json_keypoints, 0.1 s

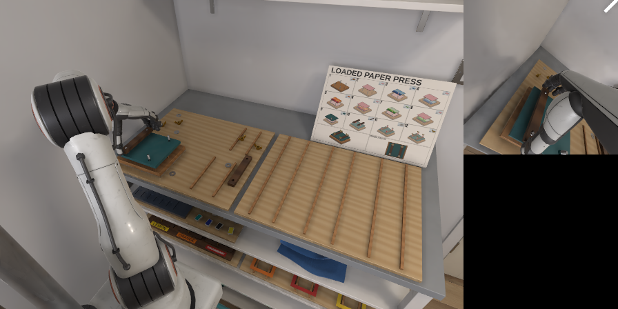R 497 424 90, 0 -1 -100, 100 0 0, 136, tips 22 -20 172, 30 157 172, 6 157 173, -17 153 171, -40 150 144. Base. Camera -103 -316 742, 66 36 -66, 44 -90 -5
{"arm": {"points": [496.8, 424.7, 210.0, 418.9, 423.7, 89.8, 575.2, 423.6, 90.1], "thumb": [21.5, -19.9, 172.1], "index": [29.7, 157.1, 171.7], "middle": [5.6, 157.0, 173.3], "ring": [-17.3, 152.8, 170.8], "little": [-39.6, 149.7, 143.5]}, "base": [0.0, 0.0, 0.000]}

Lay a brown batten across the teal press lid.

{"arm": {"points": [497.1, 424.7, 205.5, 419.2, 423.8, 85.3, 575.5, 423.7, 85.7], "thumb": [21.4, -9.9, 174.6], "index": [29.2, 149.5, 174.2], "middle": [5.6, 152.3, 174.4], "ring": [-17.3, 153.3, 170.8], "little": [-39.6, 149.8, 143.5]}}
